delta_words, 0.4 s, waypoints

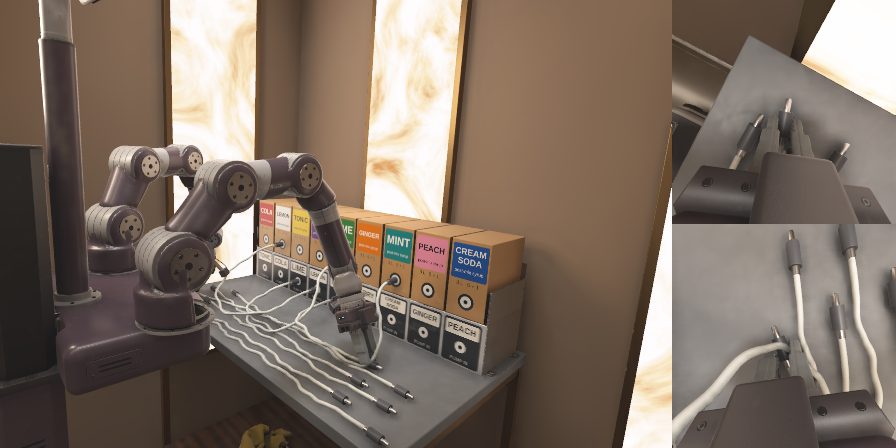R 100 463 871, 32 90 -31, -71 1 -70, 17. L -474 471 1301, -37 91 19, 48 1 88, 16. Base. Camera 488, 1 16 99, 100 -5 0

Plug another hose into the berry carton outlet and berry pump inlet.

R left 12 up 50 near 10 ccw 7 close 12 L right 2 up 42 near 2 cw 7 close 16 B500500500
